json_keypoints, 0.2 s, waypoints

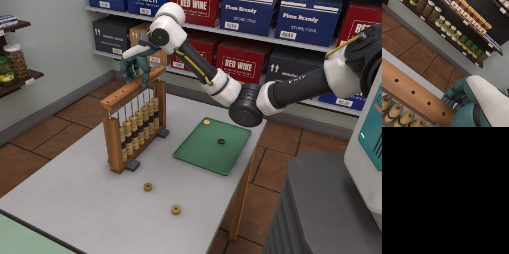R 555 -414 251, 0 1 -100, 95 -32 0, 34, tips 15 23 124, 21 72 125, 4 72 125, -13 72 122, -28 69 110. Base. Camera 340 381 650, 4 -82 -57, -100 -8 4
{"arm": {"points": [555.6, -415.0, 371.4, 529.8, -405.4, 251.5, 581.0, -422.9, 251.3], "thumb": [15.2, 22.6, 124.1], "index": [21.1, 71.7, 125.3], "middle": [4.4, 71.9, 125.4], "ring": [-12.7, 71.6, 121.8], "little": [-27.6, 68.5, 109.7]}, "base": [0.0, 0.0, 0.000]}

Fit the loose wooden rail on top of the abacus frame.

{"arm": {"points": [555.8, -414.8, 365.4, 537.0, -407.5, 245.5, 574.2, -420.2, 245.4], "thumb": [14.9, 50.6, 115.1], "index": [20.6, 55.7, 121.5], "middle": [4.7, 63.0, 122.9], "ring": [-12.3, 66.5, 120.7], "little": [-27.5, 68.4, 109.7]}}
